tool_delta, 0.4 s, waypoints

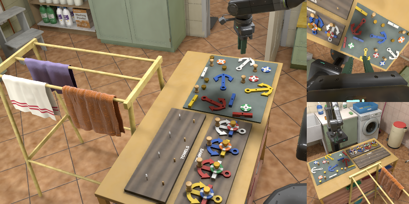R 293 803 1278, 0 100 -1, -10 1 99, 30. Base. Camera 1109, -7 64 77, 99 12 0

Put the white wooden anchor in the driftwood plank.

R452624574499500467500 B500500500
